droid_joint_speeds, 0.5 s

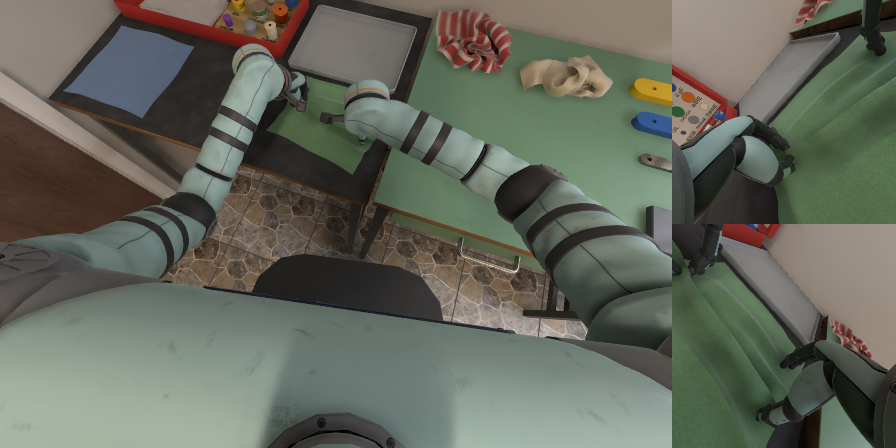R joints 56 16 -59 85 47 -106 114, 523 -1 12, 0 1 -100, 98 -21 0, 63, tips 12 4 105, 17 73 105, 4 85 105. L joints 33 16 -11 89 41 -86 34, 573 174 12, 1 0 -100, -98 21 -1, 13, tips 15 -38 98, 17 -49 102, 3 -78 105. Torso joints 252. Base. Head 8 66. Camera 107 9 548, 29 6 -95, 14 -99 -2

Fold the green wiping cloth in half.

[0.00, 0.00, 0.00, 0.00, 0.00, 0.00, 0.00, 0.31, 0.001, 0.008, 0.000, 0.000, -0.008, 0.000, 0.000, -0.005, 0.001, 0.00, 0.00, 0.00, 0.00, -0.01, 0.01, 0.00, 1.00, 0.001, -0.014, -0.004, -0.001, 0.019, -0.006, 0.001, 0.019, -0.003, 0.000, 0.000, 0.000, 0.000, 0.00, 0.00]
